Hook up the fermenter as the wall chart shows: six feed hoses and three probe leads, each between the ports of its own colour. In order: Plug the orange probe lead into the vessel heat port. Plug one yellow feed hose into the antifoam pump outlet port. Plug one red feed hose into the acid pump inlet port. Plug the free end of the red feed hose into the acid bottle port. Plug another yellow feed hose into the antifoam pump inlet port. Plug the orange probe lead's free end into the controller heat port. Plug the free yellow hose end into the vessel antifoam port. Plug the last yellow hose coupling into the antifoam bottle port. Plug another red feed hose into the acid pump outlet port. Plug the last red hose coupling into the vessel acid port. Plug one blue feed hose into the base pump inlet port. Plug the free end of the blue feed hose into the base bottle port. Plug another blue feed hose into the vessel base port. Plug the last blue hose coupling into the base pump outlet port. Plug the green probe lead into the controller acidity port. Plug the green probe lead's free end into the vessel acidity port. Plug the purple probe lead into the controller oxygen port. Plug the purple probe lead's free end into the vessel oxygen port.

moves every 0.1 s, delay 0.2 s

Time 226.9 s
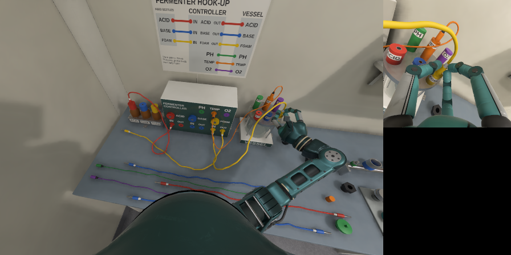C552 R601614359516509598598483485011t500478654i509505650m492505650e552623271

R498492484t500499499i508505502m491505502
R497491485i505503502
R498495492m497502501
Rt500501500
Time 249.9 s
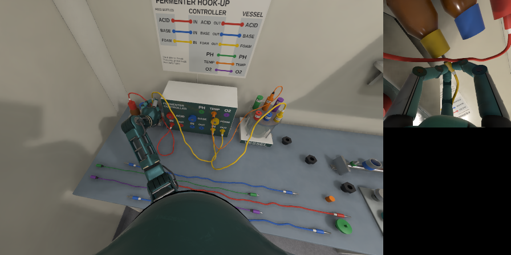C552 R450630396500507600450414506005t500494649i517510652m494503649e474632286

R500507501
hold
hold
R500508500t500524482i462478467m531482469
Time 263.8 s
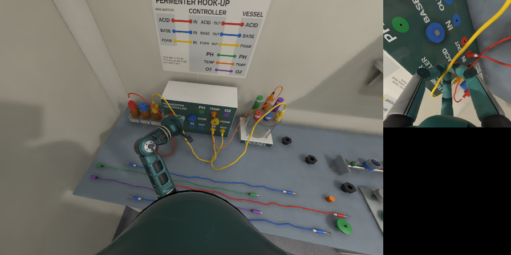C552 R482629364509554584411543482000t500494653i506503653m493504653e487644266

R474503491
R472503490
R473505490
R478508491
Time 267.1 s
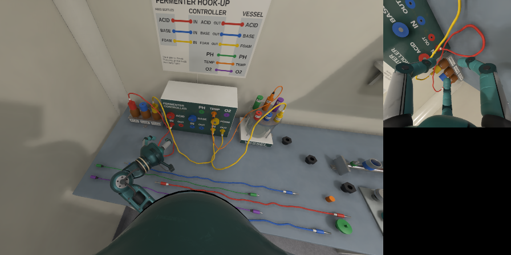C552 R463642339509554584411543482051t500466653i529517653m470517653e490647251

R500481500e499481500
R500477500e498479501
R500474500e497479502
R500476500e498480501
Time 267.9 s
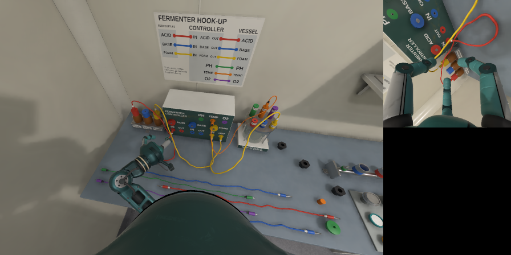C552 R463640339509554584411542482051t500466653i529517653m470517653e489646251

R500481500e500480500
R500480500e500480500
R500479500e500480500
R500480500e500480500
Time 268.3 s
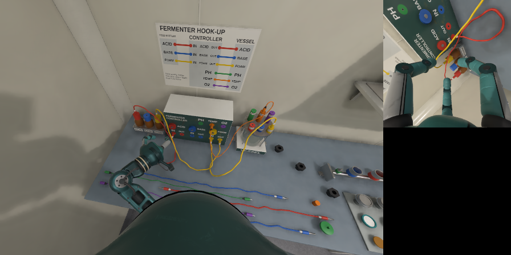C552 R463640339509554584411542482051t500466653i529517653m470517653e489647251

R500481500e500480500
R500481500e500480500
R500480500e500480500
R500480500e500480500
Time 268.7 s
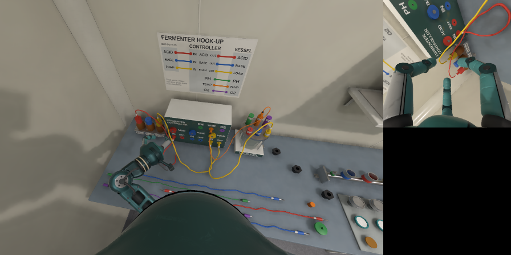C552 R463640339509554584411542482051t500466653i529517653m470517653e489647251

R500481500e500480500
R500485500e502480499
R500491500e502485498
hold
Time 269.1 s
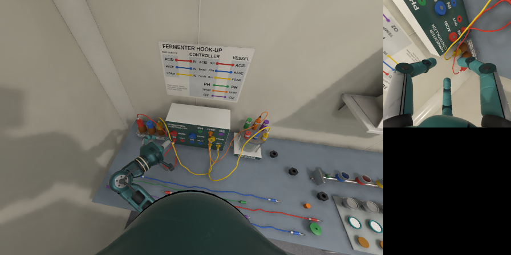C552 R463640339509554584411542482051t500466653i529517653m470517653e489647251

hold
hold
hold
R501500500t500501500i499499500m501500500
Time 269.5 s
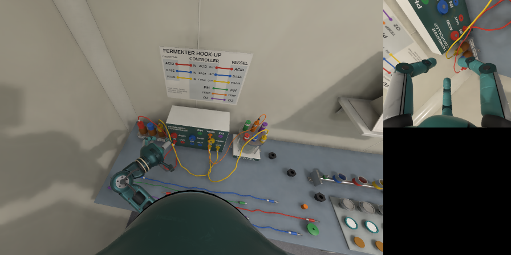C552 R463642339509554584411543482051t500466653i529517653m470517653e490647251

R503504498500503504500t500506500i494497500m506497500
R505509496500506508500t500512500i489494500m510494500
R507514495501508512500t500512500i489494500m511494500
R509518494501510514500t500502499i497498499m503498499
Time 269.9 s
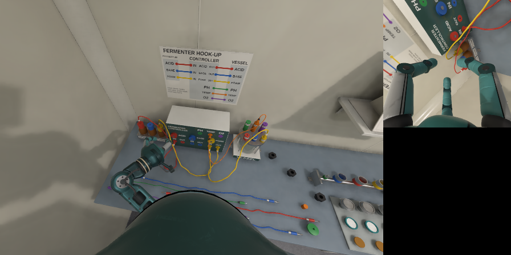C552 R464643338509554584409539485044t500470653i526515653m473516653e490647251

R510520494501510515500t500505498i492496497m507496497
R510520494501510516500t500503500i497499500m503498500
R510521494501510516500t500503500i496498499m504498499
R510521494501510516500t500504499i494497498m506497498
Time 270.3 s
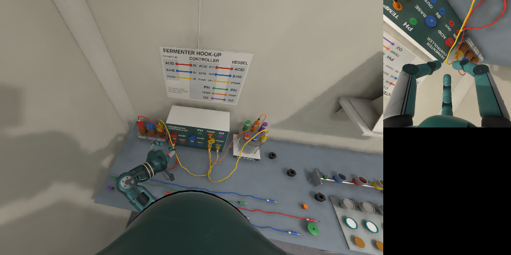C552 R468652336509554584402518499025t500479651i517510651m482510651e492647249

R510520494500511516500t500499500i501500500m499500500
R509520494500511515500t500502499i498499499m502499499
R509520493501510515500t500499501i503502502m498501502
R509519492501511515500t500501500i499499500m501500500
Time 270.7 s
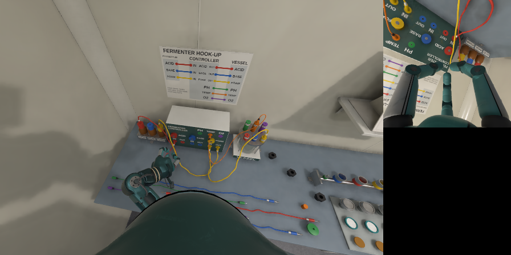C552 R472661333509555583401494515018t500481651i514508651m485509651e496648246

R508518492500511515500t500503499i495497498m505497498
R508517492500511515500t500500501i502501501m499501501
R508516491500511515500
R506516491500512515500
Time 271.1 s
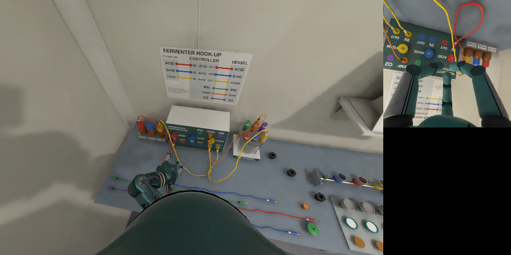C552 R476669330510556582409471531014t500483651i512507650m487507650e499648243

R506515490500512514500
R505514490500512514500
R504513490499512514500
R504513489499513514500
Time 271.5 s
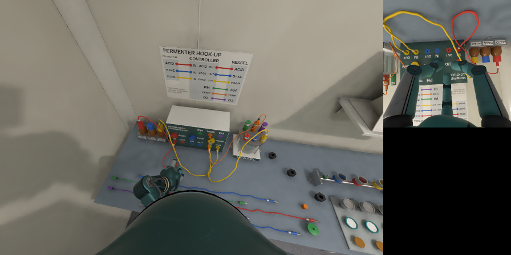C552 R479676326512558581425452546021t500481653i516509652m484509652e502648240

R504512489499513513500
R503511489498513513500
R502511490498513513500
R501510490498514513500
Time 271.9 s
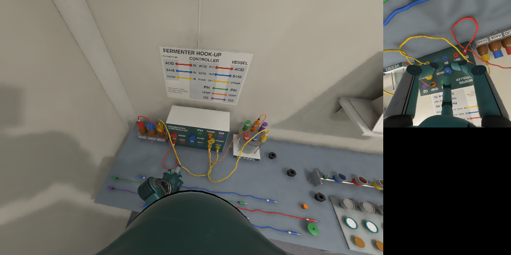C552 R480681321515561578444441558021t500481653i516509653m484509652e504647238

R501509489497514512500
R501509489496514512500
R500509490496514512500
R500509490496514511500
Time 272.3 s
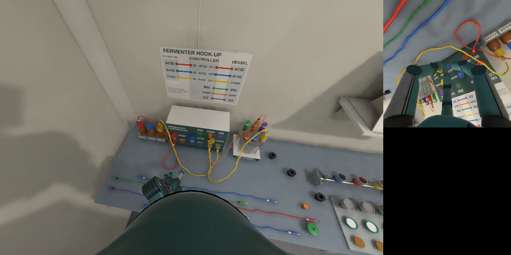C552 R481687316519568571473434570021t500481653i516509653m484509652e505647236

R500509490495514511500
R499508490495514511500
R499507491495515511500
R499507492494515510500
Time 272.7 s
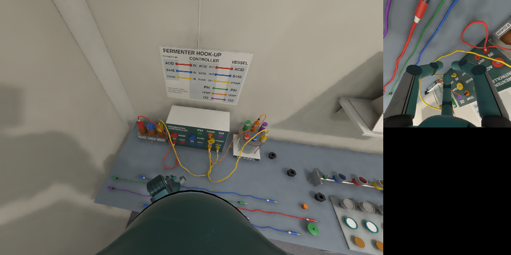C552 R481691311521576562501437577021t500481653i516509653m484509652e505647235

R498506492494514510500
R498506493493514510500
R499506493493515509500
R499506494493515509500
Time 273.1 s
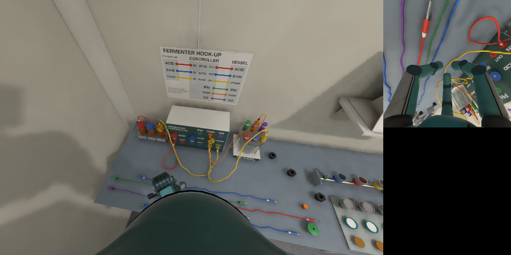C552 R480694307522584550528446579021t500481653i516509653m484509652e504647235

R498505495493514509500
R498504496493514509500
R499504496492515509500
R499505496492515509500
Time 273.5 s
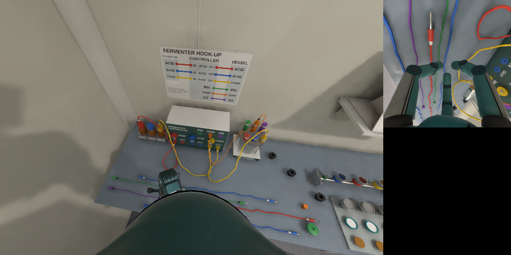C552 R480697304520591537550458576021t500481653i516509653m484509652e502647236

R500504497492514509500
R500503497492514509500
R500503498491514509500
R501503498491514509500
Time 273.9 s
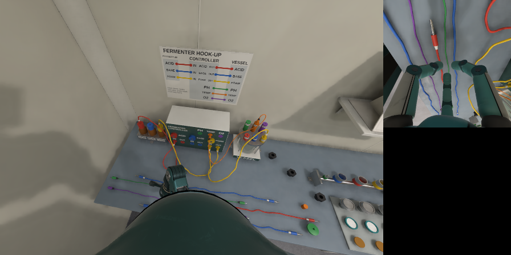C552 R479699302513597522570475566021t500481653i516509653m484509652e501648238

R501503498491514509500
R501503498492513508500
R501502498493511507500
R501501498494509506500
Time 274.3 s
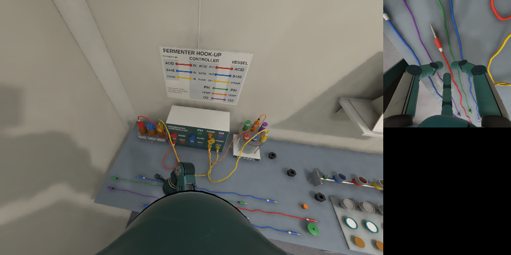C552 R479700300503600506586494551021t500481653i516509653m484509652e499648240

hold
R500500500499501501500
hold
hold
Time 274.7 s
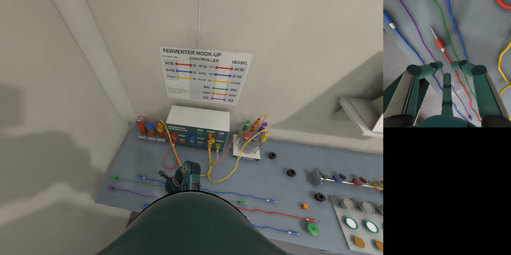C552 R479701300494600498592506540021t500481653i516509653m484509652e499648242

R499509498500500499500
R499518497500501499500
R499522497500501499500
R499521498
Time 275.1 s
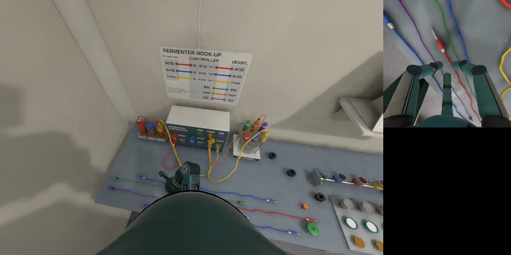C552 R479702299495600498592506540021t500481653i516510653m484509652e499648242

R499517498
R499513499
R500510500
R500508500
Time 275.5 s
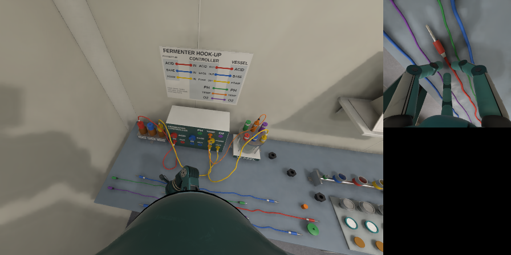C552 R479712298496600498592505539021t500481653i516510653m484509652e499648241

hold
Rt500503500i499499501m501499501
Rt500505500i497498501m503498501
Rt500505500
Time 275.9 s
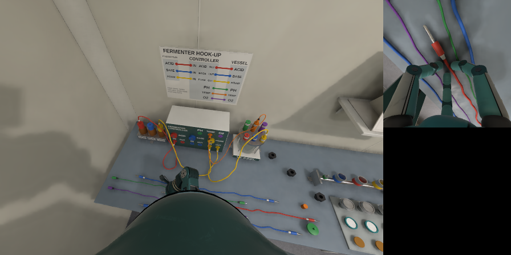C552 R478714299496600498592505539020t500481653i516509652m484509652e499648241

Rt500505500i496498500m504498500
Rt500505500i496498500m504498500
Rt500505500
Rt500506500i497498501m503498501
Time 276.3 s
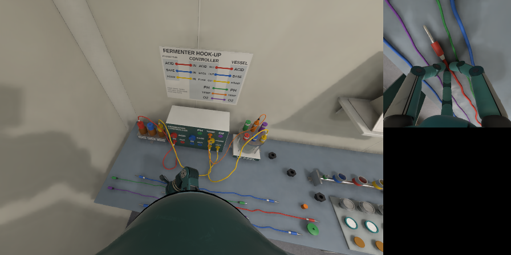C552 R478714299496600499592504539010t500488653i512507652m488507652e499648241

Rt500507499i496498500m504498500
Rt500507499i495497500m505497500
Rt500503498i496498499m506497499
Ri498499499m506497499
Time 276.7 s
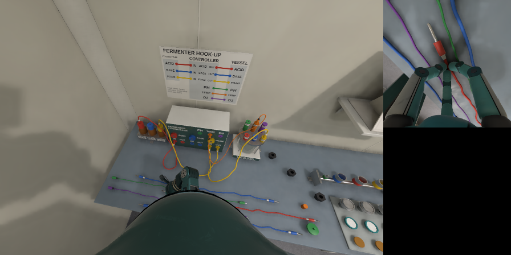C552 R478713299496600499592505539007t500490654i511506653m490506653e499648241

Rm507496499
Rt500507497i493496497m506496497
Rt500515492i483490489m516491489
Rt500522487i474485481m524486480
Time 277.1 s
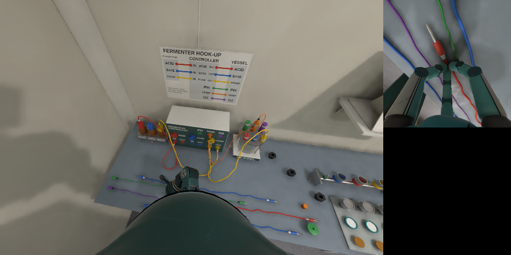C552 R478713299496600498592504539004t500491653i512507653m493504654e499648241

Rt500522486i471483479m526485478
R499503498i472484480
R499497498
R499488498
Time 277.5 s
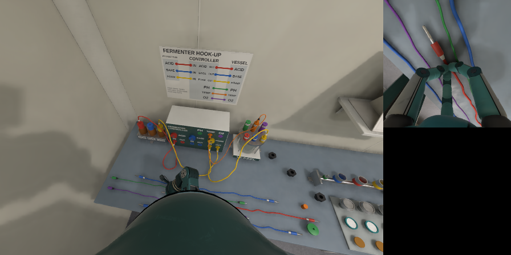C552 R478713299496600499592504539000t500495652i510506652m494503652e499648241

R500474500500500500500
R500467500
R500478500
R500493500
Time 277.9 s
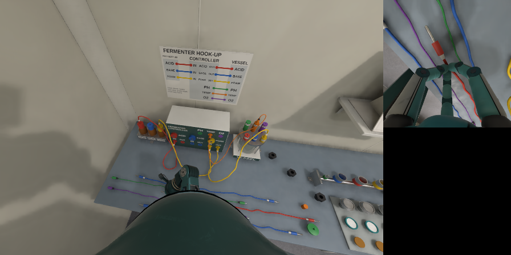C552 R478706298496600498592504539000t500495652i510506652m494504652e499648240

R500499500
hold
hold
hold
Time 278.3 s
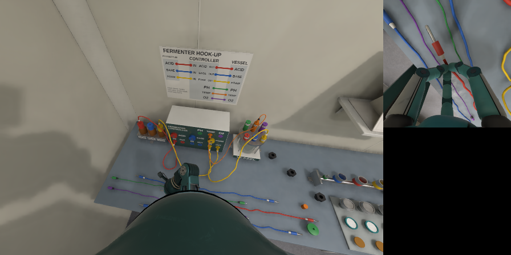C552 R478702298496600498592505539000t500495652i510506652m494504652e499648240

R500495504500505502500
R500490508501509505500
R500484512502512507500
R500480515502514509500
R500478517502515510500
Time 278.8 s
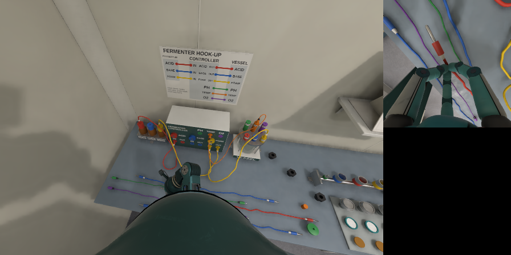C552 R478700300492600499594508532000t500495652i510506652m494504652e499648240

R501477518502516510500
R501478518502516510500
R500481518502515510500
R500484518502515510500
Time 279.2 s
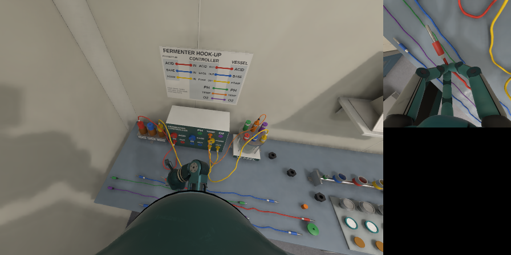C552 R478691306480598504597519514000t500495652i510506652m494504652e499648241

R501486517502515510500
R501490517501515510500
R501494516501515510500
R501497516502516510500m526485479
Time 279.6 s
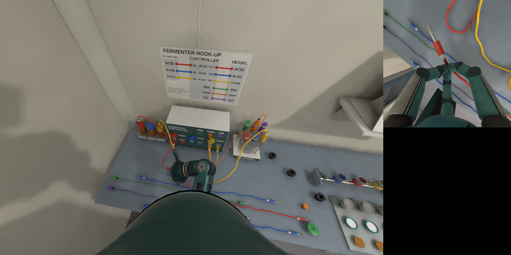C552 R478682315466593514593536489000t500495652i510505652m494504652e499648242

R501500516502516510500
R501502515501516510500
R502504516501516510500
R503506517501516509500
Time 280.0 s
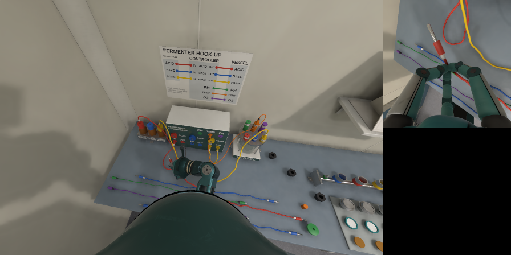C552 R478681323456586525581550469000t500495652i509505652m494504652e498648240

R503508517501516508500
R503510517501516509500
R503510518502516509500
R502511520502516509500
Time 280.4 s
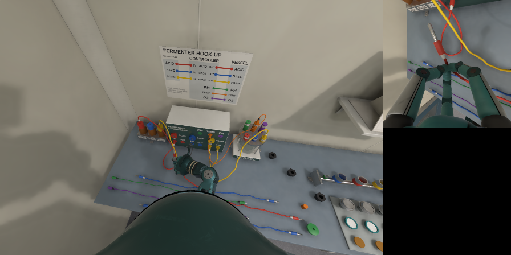C552 R479682330452580535566560454000t500495652i509505652m493504653e497648238

R501512522501516509500
R500514524500516510500
R498519525499515511500
R495526525497514511500
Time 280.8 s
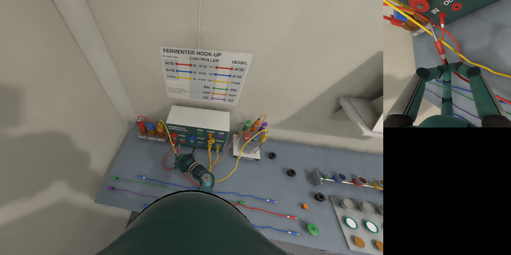C552 R480688340452572550541569440000t500496651i509505652m493504653e498648238

R493531523495513510500
R493532517493510508500
R494529510493507505500
R497517505496504502500
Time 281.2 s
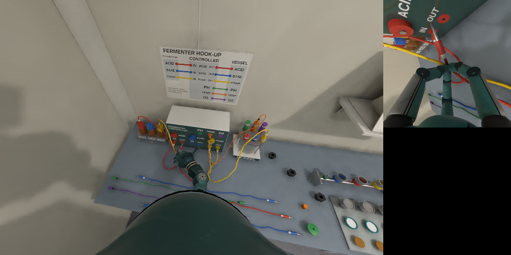C552 R478697350451567557518571432000t500496651i509505652m493504653e499648246

hold
hold
hold
hold
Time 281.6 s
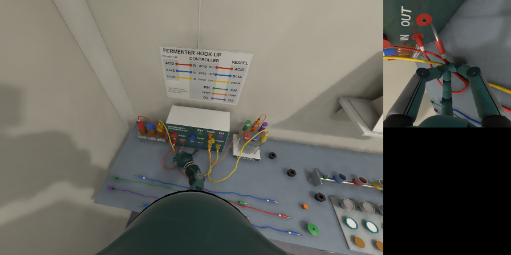C552 R477707354452568556507566425000t500496651i509505652m493504653e500647251

R499499500
R497497500
R494494500
R495495500
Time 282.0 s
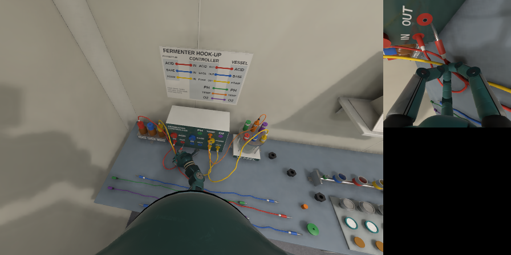C552 R476706354452568556507566425000t500496651i509505652m493504653e500647251

hold
hold
hold
hold
hold
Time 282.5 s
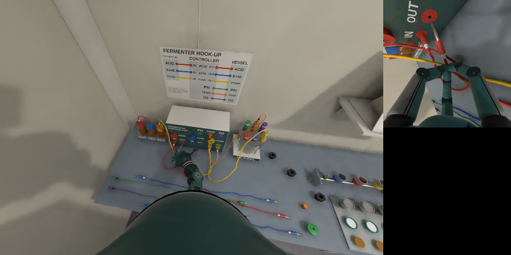C552 R475705354452568556507566425000t500496651i509505652m493504653e500648250

R501500500
hold
hold
hold
R502499503
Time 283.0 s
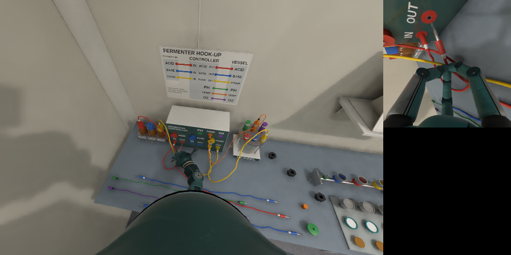C552 R475705354452568556507566425000t500496651i509505652m493504653e500648250

R503498504
R502498503
R501499502
R499501503
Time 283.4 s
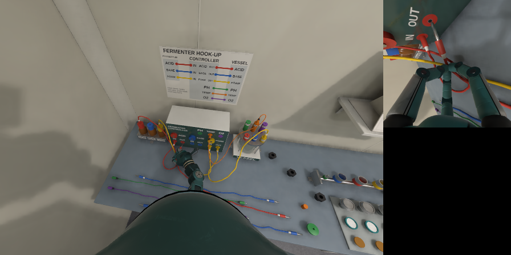C552 R476704355452568556507566425000t500496651i509505652m493504653e500647251

R496503505
R496503505
R497503504500501500500
R497503504
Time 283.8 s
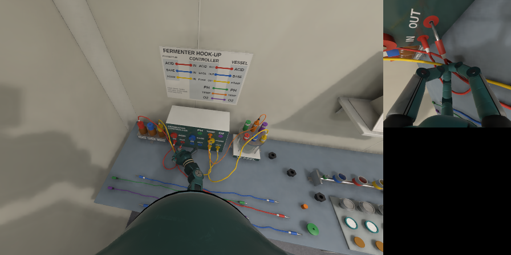C552 R475705357452568556507566425000t500496651i509505652m493504653e500647252

R497503505
R497503505
R497503504
R500500503
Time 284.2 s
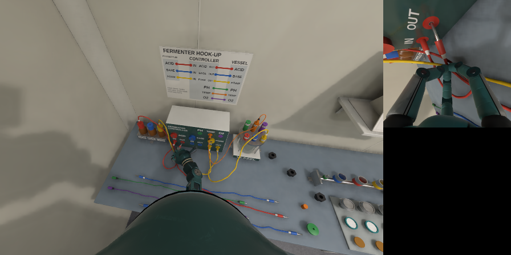C552 R474706359453568556506566425000t500496651i509505652m493504653e500647255

R503497501
R506495498
R508495496
R509495497
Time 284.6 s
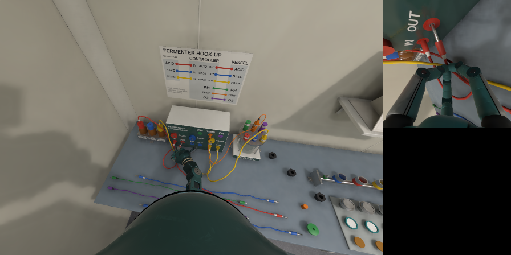C552 R474706359453568556507566425000t500496651i509505652m493504653e500647256

R509495498
R508495500
R507496500
R504497500
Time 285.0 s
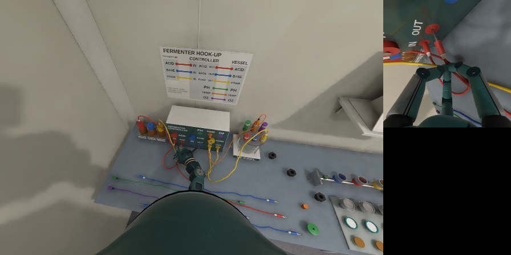C552 R478704358452568556506566425000t500496651i509505652m493504653e500647254

hold
hold
hold
R501500504t500523485i470482475m530483474
R501500507t500524483i469482473m531482472
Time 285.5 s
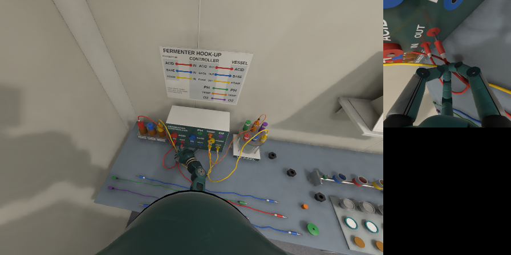C552 R479703358453568556506566425000t500496651i509505652m493504653e500647253

R503499508
R504498509501500500500
R505498510504503500500
R506497511507506499500
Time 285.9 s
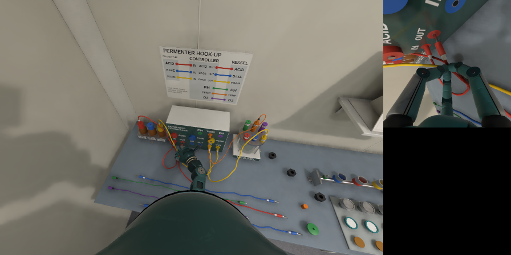C552 R480703360452568556506566425000t500496651i509505652m493504653e501647255

R506497511508507498500
R506497511508507498500i469482473
R508495511507506499500
R508493511506505499500
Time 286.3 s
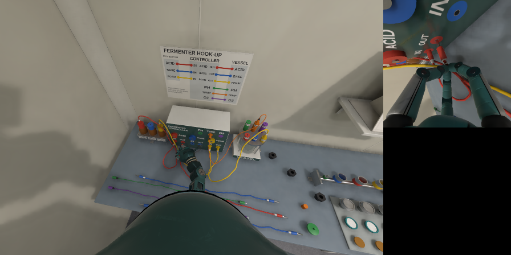C552 R481703362456565562503570429000t500496651i509505652m493504653e501647256

R509493512505504499500
R511493514504503499500
R511494516
R511495518
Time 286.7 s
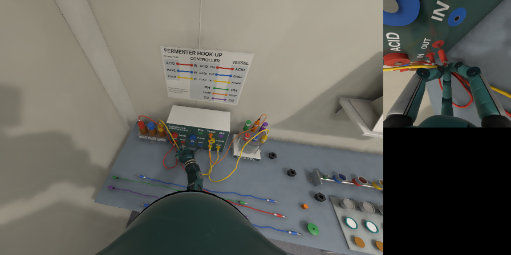C552 R482703363461560570500576434000t500496651i509505652m493504653e501647256

R510496521
R508496523
R509494523
R510492524
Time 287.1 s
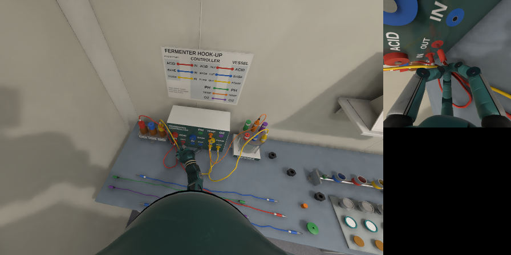C552 R483703365462560571499576435000t500497650i509505652m493504653e501647259

hold
hold
hold
R505497511t500519487i472484477m528484476
